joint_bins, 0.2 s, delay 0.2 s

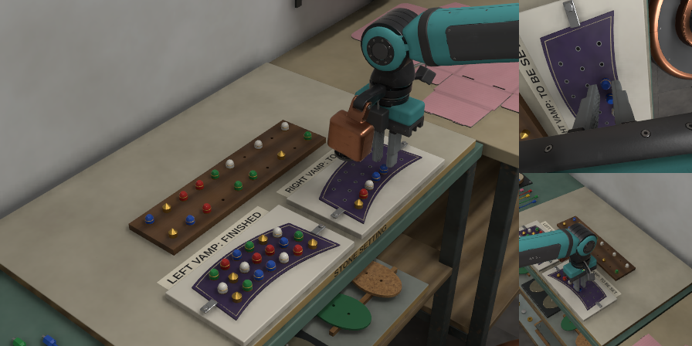R joints -22 -15 124 0 71 -87, 456 160 868, 0 0 -100, -94 -33 0, 18. Camera -405 901 1648, 70 -40 -59, -51 -86 -3

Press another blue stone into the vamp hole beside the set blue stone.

128 128 128 128 128 128 0
